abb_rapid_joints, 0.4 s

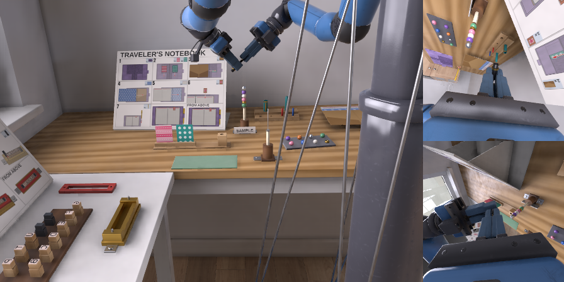R joints 14 18 84 49 -95 -165, 581 -164 248, 21 72 -66, -25 -61 -75, 5. L joints -21 42 43 42 -81 -90, 591 -135 224, -16 -64 -75, 96 -27 3, 10. Torso joints 817. Base. Camera -484 621 495, 79 -47 -39, -53 -85 -5
T_ROB_R: MoveAbsJ [13.6,18.0,83.6,49.0,-95.4,-165.4], vmax, fine, tool0;
T_ROB_R: g_MoveTo 4.9;
T_ROB_L: MoveAbsJ [-20.8,42.1,42.7,41.6,-81.5,-90.5], vmax, fine, tool0;
T_ROB_L: g_MoveTo 9.7;
Set_torso [817.3];
Set_base [0.0,0.0,0.0];

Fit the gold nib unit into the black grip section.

T_ROB_R: MoveAbsJ [12.7,18.0,82.6,48.8,-94.0,-165.7], vmax, fine, tool0;
T_ROB_R: g_MoveTo 0.0;
T_ROB_L: g_MoveTo 0.0;
Set_base [-0.1,0.0,0.0];
